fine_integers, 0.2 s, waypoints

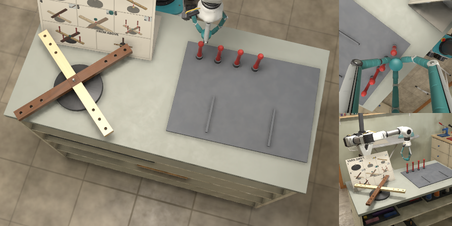R 587 151 160, 0 0 -100, -98 17 0, 30, tips 0 -20 199, 18 12 198, -19 11 199. Base. Camera 1248 9 1422, -29 0 -96, 4 100 -1
58712,15081,15959,-20148,24044,-10,2951,0,-1960,19856,1832,1167,19846,-1914,1112,19889,0,0,0

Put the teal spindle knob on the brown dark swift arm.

60281,8592,16260,-20614,23650,15,1500,0,-733,19477,305,295,19341,-200,95,19267,4,-4,-1
